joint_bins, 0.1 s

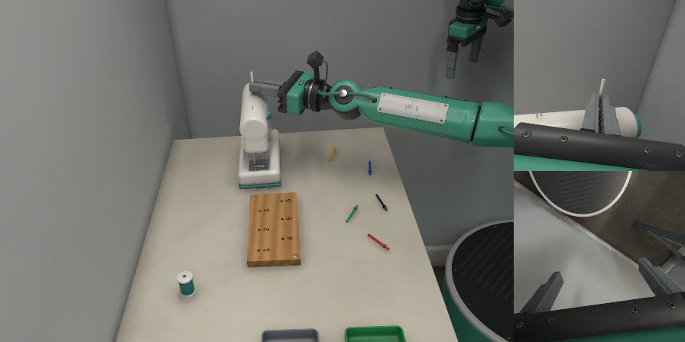R joints 1 -7 -44 110 -4 -115 43, 345 46 105, 0 0 -100, 0 100 0, 110. L joints -10 15 24 97 -26 -2 -137, 558 581 197, 93 38 4, 38 -93 0, 4. Torso joints 790. Camera -218 1263 700, 62 -53 -58, -69 -72 -8

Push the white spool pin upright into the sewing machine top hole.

128 128 128 128 128 128 128 255 128 128 128 128 128 128 128 0 128
